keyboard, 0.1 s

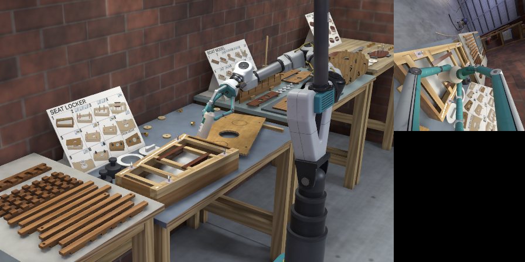R 61 734 2011, -53 43 -73, -81 -52 29, 40, tips 0 -30 198, 16 9 197, -27 15 199. Base. Camera 971, 0 37 93, 100 -1 0

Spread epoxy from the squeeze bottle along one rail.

> a13 w14 i1 e1 l1 x15 thumb 1 -1 0
